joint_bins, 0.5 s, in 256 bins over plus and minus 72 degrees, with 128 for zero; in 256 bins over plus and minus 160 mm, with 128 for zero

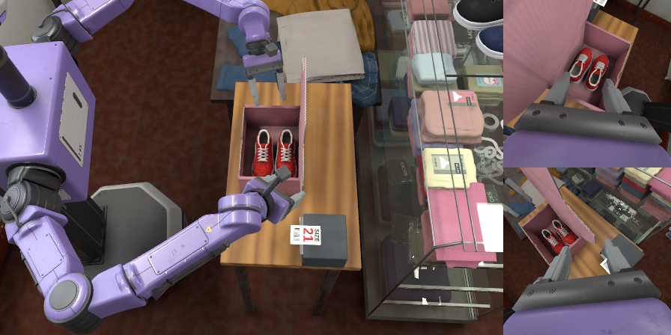R joints 119 61 71 89 105 63 -43, 632 -253 252, 49 53 -69, 73 -68 0, 62. L joints 106 32 73 72 122 67 -74, 627 56 176, 11 -68 -72, -99 -15 -1, 62. Torso joints 660. Camera 559 -689 1196, 0 47 -88, 100 -9 -5

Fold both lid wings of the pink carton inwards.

126 126 128 127 129 125 129 168 136 134 124 112 129 133 133 167 128
